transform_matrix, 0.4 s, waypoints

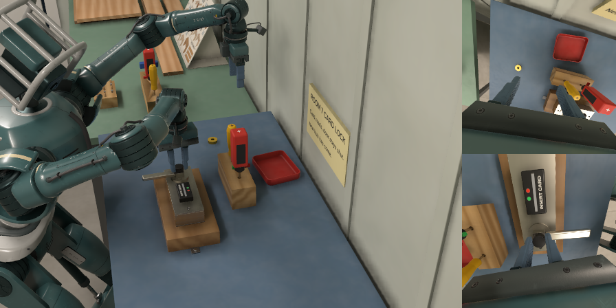R 379 67 968, 0 0 -100, -91 -41 0, 25. L 533 321 1115, 0 0 -100, 31 -95 0, 74. Base. Camera 621 -1318 1932, -6 83 -55, 100 5 -2
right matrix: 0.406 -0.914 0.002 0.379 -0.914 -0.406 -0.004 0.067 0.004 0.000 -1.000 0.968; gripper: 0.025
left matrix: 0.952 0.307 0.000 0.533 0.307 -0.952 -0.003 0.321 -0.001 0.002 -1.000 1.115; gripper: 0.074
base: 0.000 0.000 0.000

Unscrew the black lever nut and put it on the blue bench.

right matrix: 0.978 -0.209 0.005 0.379 -0.209 -0.978 -0.001 0.069 0.005 0.000 -1.000 0.972; gripper: 0.000
left matrix: 0.952 0.307 0.000 0.532 0.307 -0.952 -0.003 0.321 0.000 0.003 -1.000 1.115
